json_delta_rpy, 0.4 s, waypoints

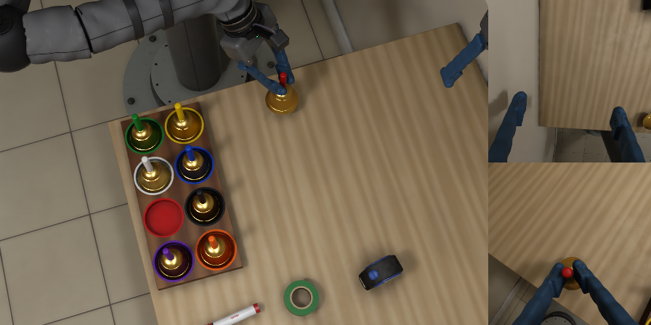R 493 74 100, 40 29 -87, 59 -81 0, 11. L 652 368 242, 0 0 -100, -16 -99 0, 124. Camera 976 -143 1199, -31 8 -95, 35 94 -3

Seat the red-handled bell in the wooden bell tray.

{"right": {"position": {"x": 64.2, "y": -133.4, "z": 100.9}, "rotation": {"roll": 0.3, "pitch": 0.1, "yaw": -9.3}, "grip": 0.00}, "left": {"position": {"x": 0.0, "y": -0.1, "z": 0.1}}}
